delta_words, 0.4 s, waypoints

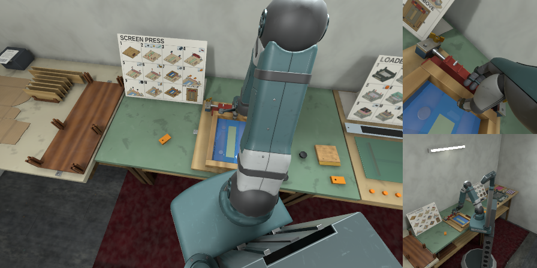R 157 721 528, -3 100 1, 16 0 99, 31, tips 15 25 124, 24 69 125, 6 72 125. Base. Camera 766, 0 87 50, 100 0 0

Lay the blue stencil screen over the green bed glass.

R left 1 up 17 tipnear 1 close 1t500499500i500500500m501498500 B500500500
